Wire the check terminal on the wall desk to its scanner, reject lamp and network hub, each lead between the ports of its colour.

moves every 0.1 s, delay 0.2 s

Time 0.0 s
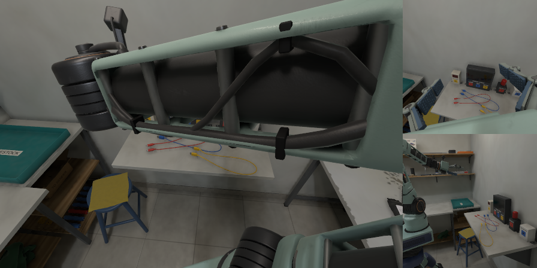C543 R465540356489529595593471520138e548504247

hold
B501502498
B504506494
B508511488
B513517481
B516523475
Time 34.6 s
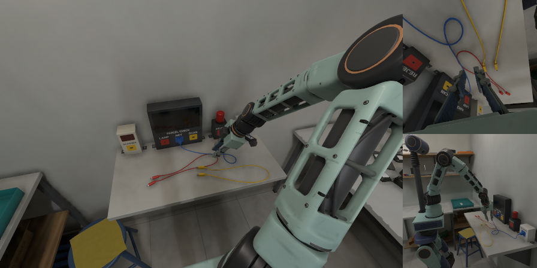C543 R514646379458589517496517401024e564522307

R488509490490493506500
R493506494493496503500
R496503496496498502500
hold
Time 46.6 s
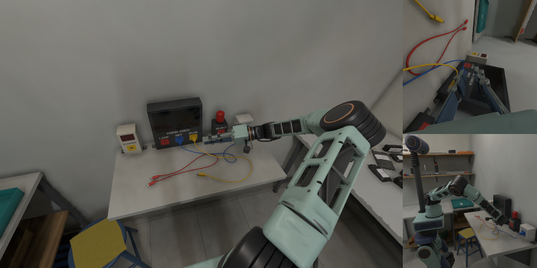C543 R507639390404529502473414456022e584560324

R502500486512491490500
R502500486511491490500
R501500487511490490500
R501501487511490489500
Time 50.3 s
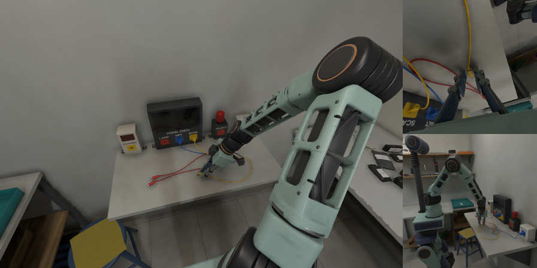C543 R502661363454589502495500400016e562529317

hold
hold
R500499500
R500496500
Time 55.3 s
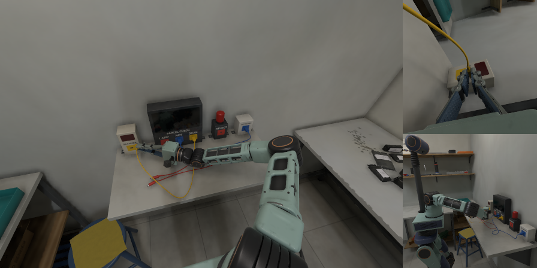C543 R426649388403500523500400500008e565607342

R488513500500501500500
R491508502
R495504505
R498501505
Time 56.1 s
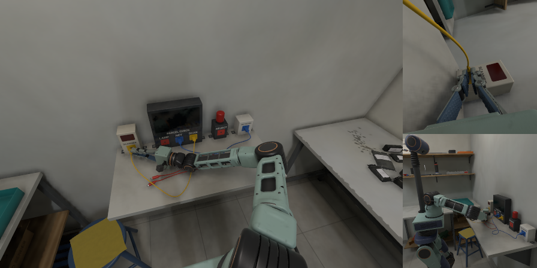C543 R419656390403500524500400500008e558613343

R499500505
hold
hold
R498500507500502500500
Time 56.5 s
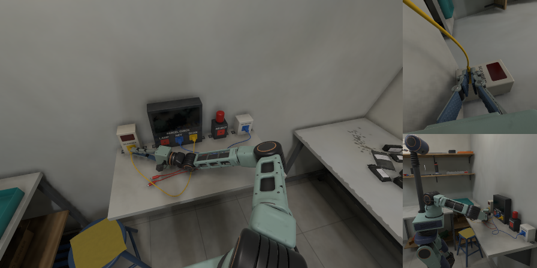C543 R419656390403500524500400500008e557612344

R498500510
R497500512
R497500513500502500500
R497500511
hold
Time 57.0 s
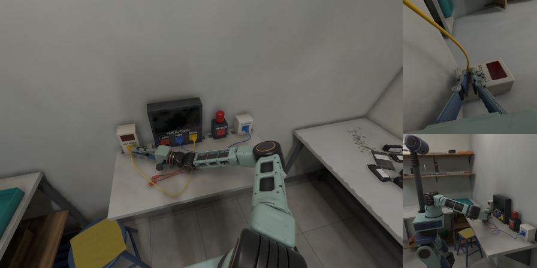C543 R418656392403500524500400500008e556612344

hold
R499500505500502500500
R500500500500500500500
R500500499
R500500499
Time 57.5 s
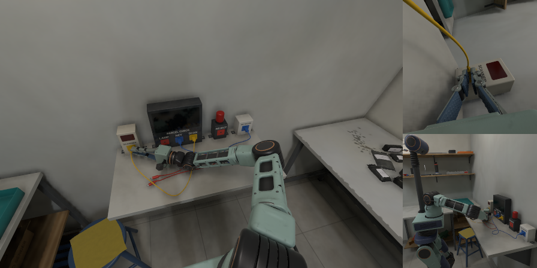C543 R418656391403500524500400500008e557612344

hold
hold
hold
R500500499500500500510
hold
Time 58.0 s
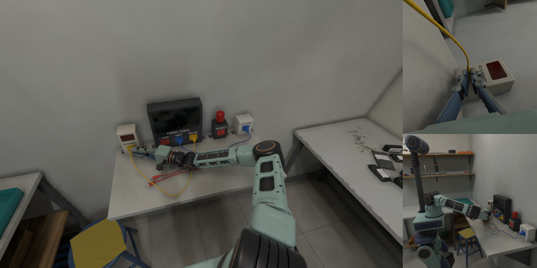C543 R418656391403500524500400500008e557612344

hold
hold
R501500500
R503500499
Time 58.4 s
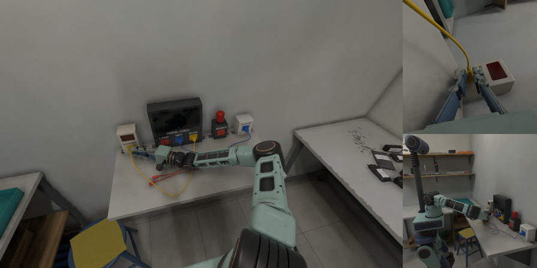C543 R418656391403500524500400500018e557612344

R506500499
R510499498
R514496497
R516489494
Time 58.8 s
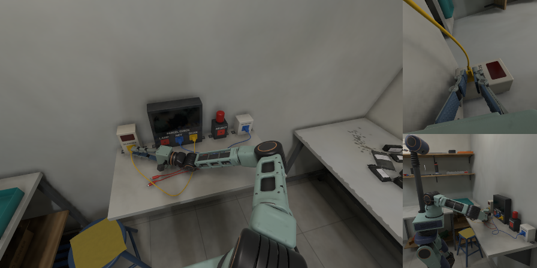C543 R421656390403500524500400500018e559612343

R516482493
R513477492501498499500e515474498
R511475492503496498500
R509480493506494496500
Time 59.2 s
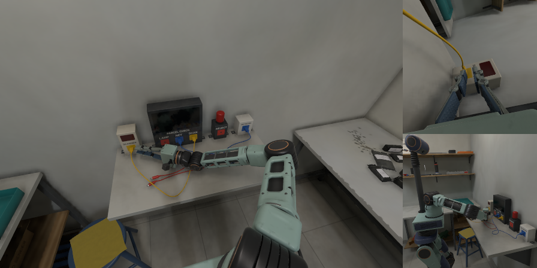C543 R428649387403501523499400499018e567605341

R507487493509491495500
R506492493511489494500
R506494493512489493500
R507495494512489493500
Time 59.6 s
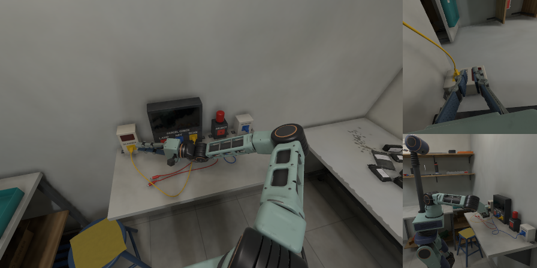C543 R431642384401506512493401486018e566588343

R506496493512489493500
R506496494512489493500
R506495494512488493500
R507496493512488492500
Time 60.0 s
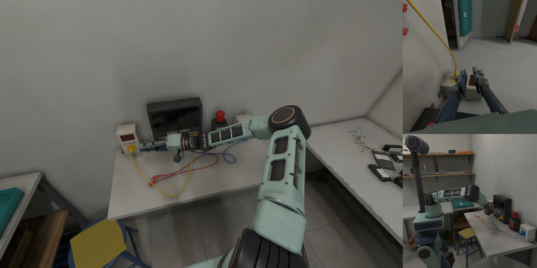C543 R434640381401516497486407466018e561575344

R506497493512489492500
R506498493512489493500
R506500494512489493500
R507501494512488492500
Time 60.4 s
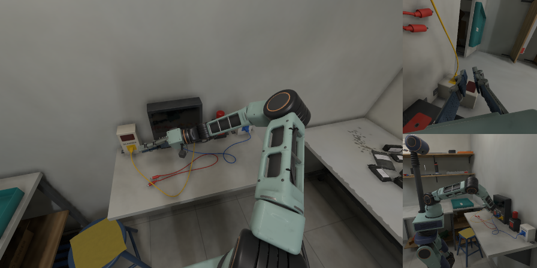C543 R437639378405529484483417447018e555563343

R507500493512488492500
R507500494512489493500
R507500494512489493500
R507501493512489492500
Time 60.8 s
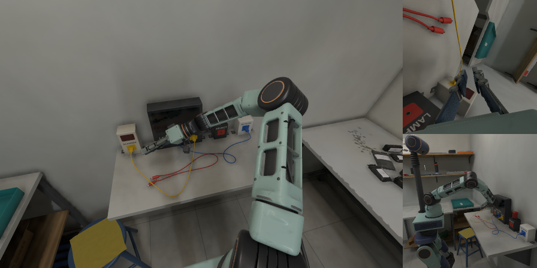C543 R440639375413543475486430430018e549554342

R506501493512489492500
R506500493511488493500
R507500493511488493500
R508501494512489492500
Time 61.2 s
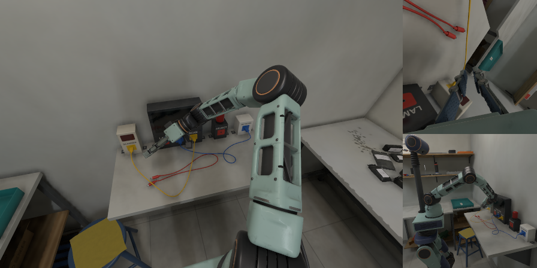C543 R443639372424557470492445417018e543546339

R507502494513489492500
R507504494512489493500
R507506494512488493500
R507508494512489492500
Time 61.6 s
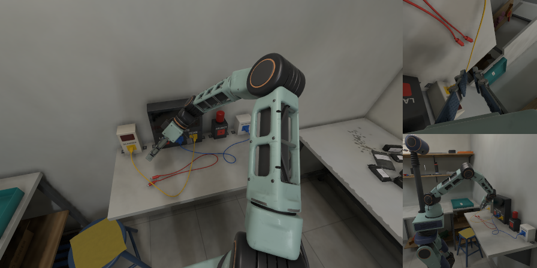C543 R447640369436571470502463407018e538539336

R507510494512489492500
R507510494512489493500
R507510494512489493500
R507510494512489492500
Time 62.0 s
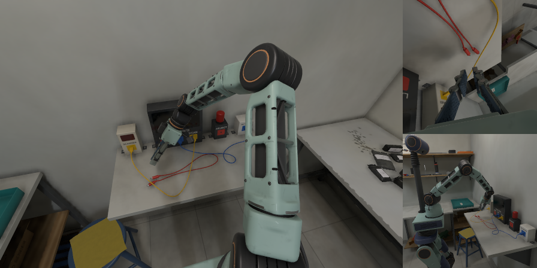C543 R450644367449582475515479403018e532533332

R506510494512489492500
R506509495511490493500
R506508495510491494500
R504505496507493495500
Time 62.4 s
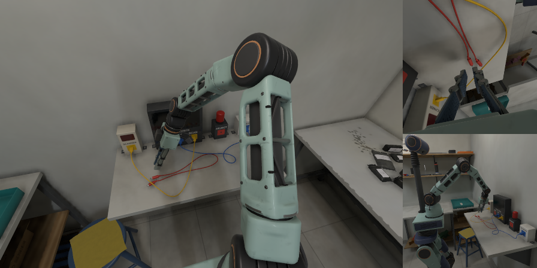C543 R453648364462591483529494405018e527528328

R503503498504496497500
R502502500502498499500
hold
hold
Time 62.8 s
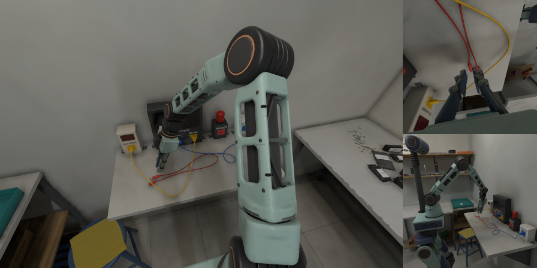C543 R454650363468594487536500407018e524526326

hold
R497505498
R494511497
R491516497
R491518497
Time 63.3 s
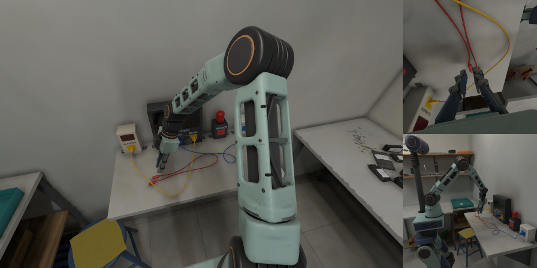C543 R454651363468594487536500407018e523526326

R492518497
R494515498
R496511498
R497507499
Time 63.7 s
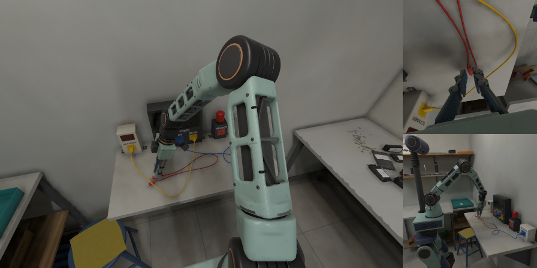C543 R450659362468594487536500407018e520532331

R499504499
hold
R500501500499500500500
hold
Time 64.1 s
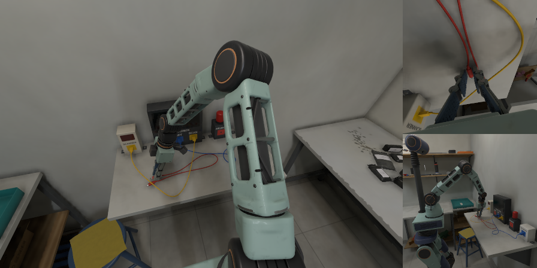C543 R449662361468594487536500407018e519533332

hold
hold
hold
hold
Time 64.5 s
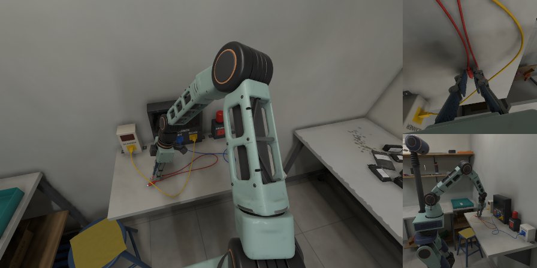C543 R449662361468594486536499407018e519533332

R500500500500500500482
hold
hold
hold
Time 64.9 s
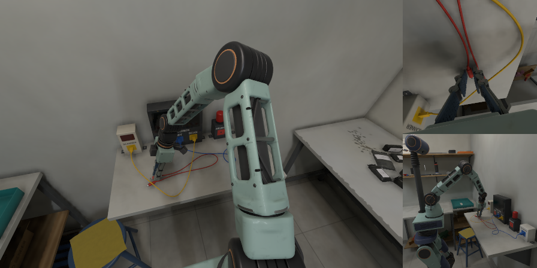C543 R449662361468594486536499407015e519533332

hold
hold
hold
R500497500
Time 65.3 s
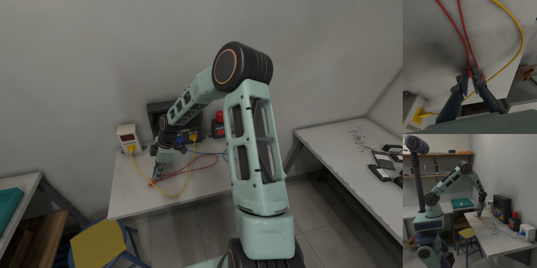C543 R449662361468594486536499407012e519533332

R500492500
R500485501500501500500
R500481502500503500500
R501479505500508500500
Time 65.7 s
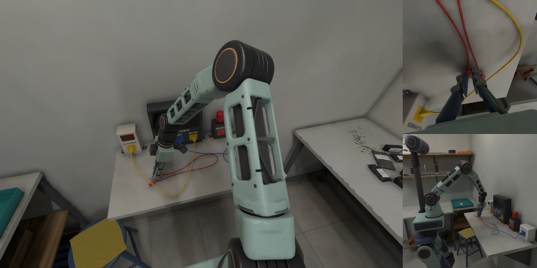C543 R449660361468594487536499407012e520531330

R502480507500512500500
R502481510500515500500
R502482511500517500500
R502483512500518500500
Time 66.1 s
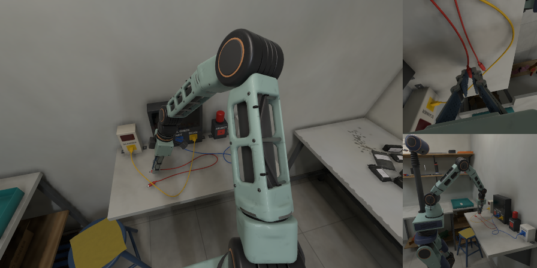C543 R449651364466594492523499403012e520525324

R503483512500518500500
R502485511500518500500
R502489511500518500500
R502494512500518500500
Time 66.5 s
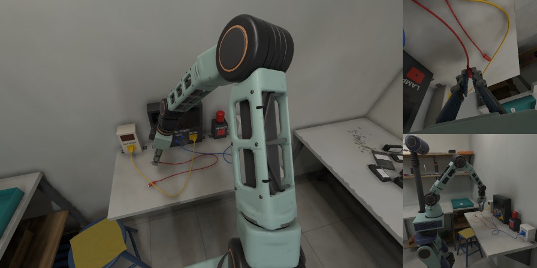C543 R450643369465594501495499400012e519519318

R503497512500519500500
R503499512500519499500
R503500511500518499500
R502500512501518500500
